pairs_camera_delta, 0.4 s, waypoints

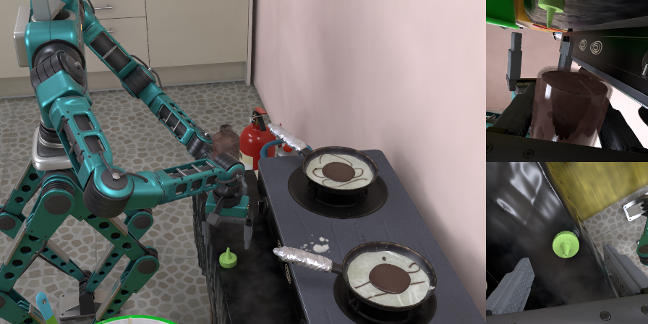R -38 188 1598, -2 82 57, -99 -10 12, 88. L -35 75 1668, 40 58 -71, 92 -21 34, 71. Camera 1752, 2 -82 -57

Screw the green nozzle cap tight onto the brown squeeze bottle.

R: position x=+1 y=+6 z=+3 rotation rx=+0.0 ry=+0.0 rz=+0.0 grip=-26 | L: position x=+0 y=-2 z=+0 rotation rx=+0.2 ry=-0.4 rz=+0.5 grip=-8
